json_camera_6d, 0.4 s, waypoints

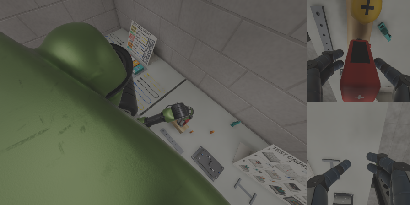R 620 698 450, 0 43 90, -63 70 -34, 30, tips 0 -24 146, 12 23 146, -12 23 146. L 221 133 732, 14 56 81, 80 -55 24, 58, tips 0 38 146, 12 -37 147, -12 -37 147. Base. Camera 889, 0 -43 -90
{"right": {"position": [0.620, 0.698, 0.450], "rotation": [0.778, 0.565, -0.275, -0.628, 0.701, -0.336], "gripper": 0.030, "thumb": [0.000, -0.024, 0.146], "index": [0.012, 0.023, 0.146], "middle": [-0.012, 0.023, 0.146]}, "left": {"position": [0.221, 0.133, 0.732], "rotation": [-0.584, -0.616, 0.529, 0.799, -0.552, 0.239], "gripper": 0.058, "thumb": [0.000, 0.038, 0.146], "index": [0.012, -0.037, 0.147], "middle": [-0.012, -0.037, 0.147]}, "base": [0.000, 0.000, 0.000]}

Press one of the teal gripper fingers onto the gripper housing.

{"right": {"position": [0.600, 0.656, 0.446], "rotation": [0.778, 0.565, -0.275, -0.628, 0.702, -0.336], "gripper": 0.036, "thumb": [0.000, -0.027, 0.146], "index": [0.012, 0.026, 0.146], "middle": [-0.012, 0.026, 0.146]}, "left": {"position": [0.222, 0.117, 0.698], "rotation": [-0.584, -0.616, 0.529, 0.799, -0.552, 0.239], "gripper": 0.057, "thumb": [0.000, 0.038, 0.146], "index": [0.012, -0.037, 0.147], "middle": [-0.012, -0.036, 0.146]}, "base": [0.000, 0.000, 0.000]}
